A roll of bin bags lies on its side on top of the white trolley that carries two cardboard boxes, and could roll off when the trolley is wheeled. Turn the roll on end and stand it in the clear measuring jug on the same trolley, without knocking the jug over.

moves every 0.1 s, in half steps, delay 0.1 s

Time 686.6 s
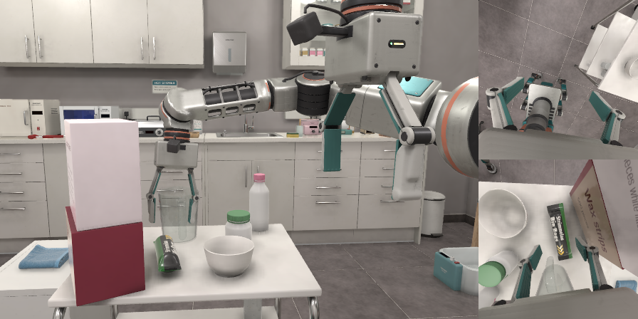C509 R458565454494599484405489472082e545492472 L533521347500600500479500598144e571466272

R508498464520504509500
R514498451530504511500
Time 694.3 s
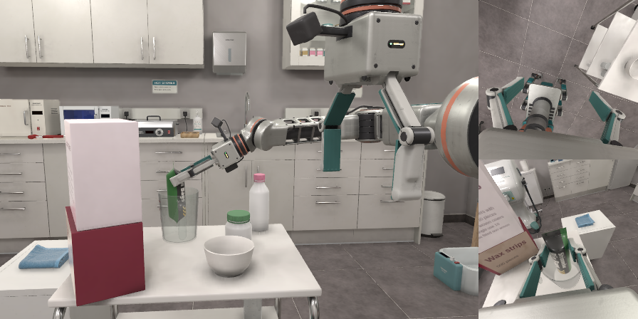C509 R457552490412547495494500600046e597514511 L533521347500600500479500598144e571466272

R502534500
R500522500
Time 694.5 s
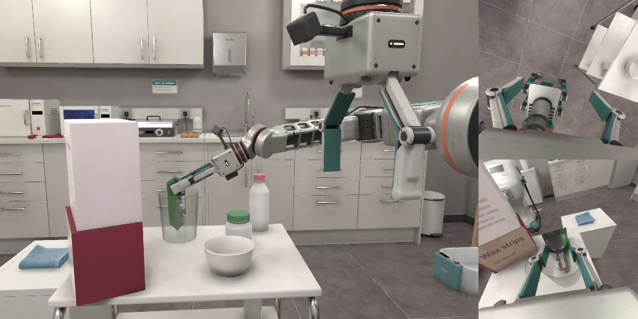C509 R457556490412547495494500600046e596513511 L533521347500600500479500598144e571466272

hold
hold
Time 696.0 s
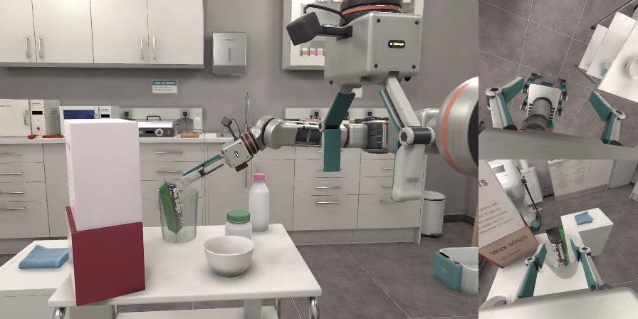C509 R467545491412547495494500600060e607527512 L533521347500600500479500598144e571466272

R553466503
R533480502
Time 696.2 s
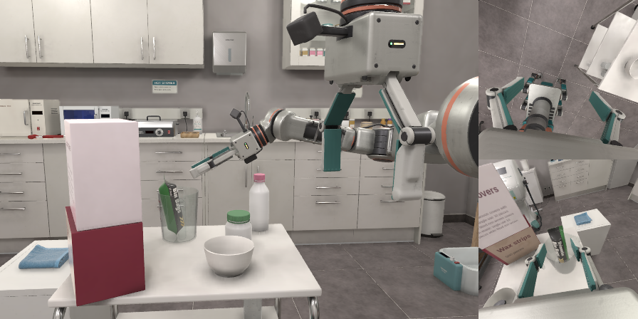C509 R473541491412547495494500600059e611531512 L533521347500600500479500598144e571466272

hold
hold
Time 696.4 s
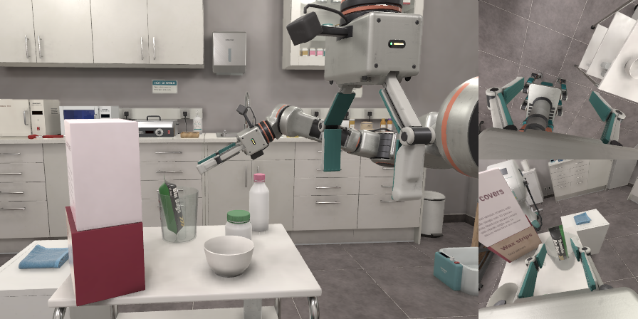C509 R476540491412547495494500600060e612532511 L533521347500600500479500598144e571466272

hold
hold
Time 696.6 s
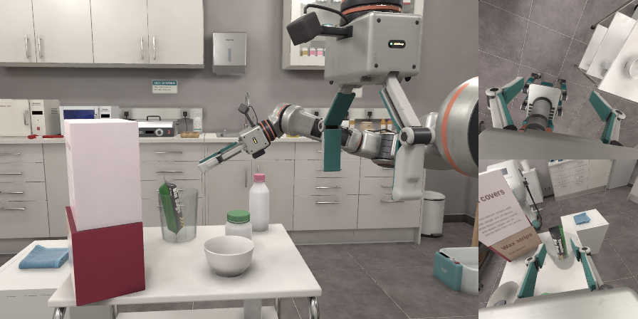C509 R476540491412548495494500600060e613532511 L533521347500600500479500598144e571466272

hold
hold
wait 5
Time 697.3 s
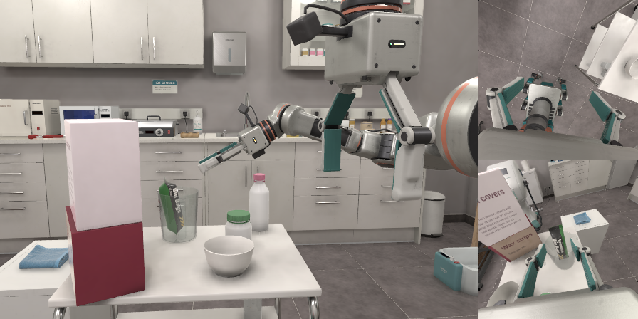C509 R476540491412548495494500600060e612532511 L533521347500600500479500598144e571466272

hold
hold
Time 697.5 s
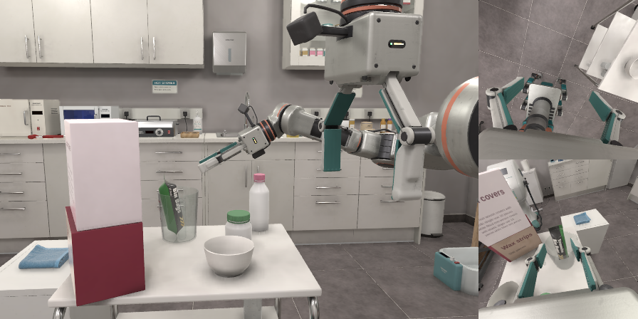C509 R476540491412548495494500600060e612532511 L533521347500600500479500598144e571466272

hold
hold
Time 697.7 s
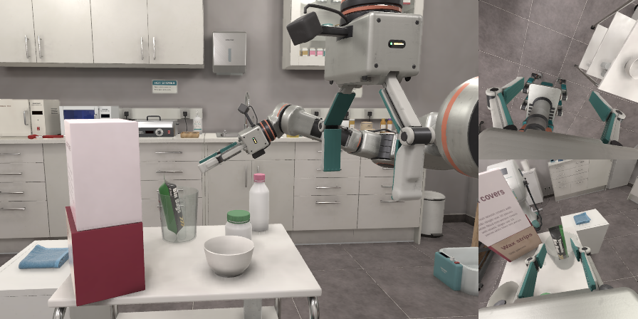C509 R476539491412548495494500600060e612532511 L533521347500600500479500598144e571466272

done
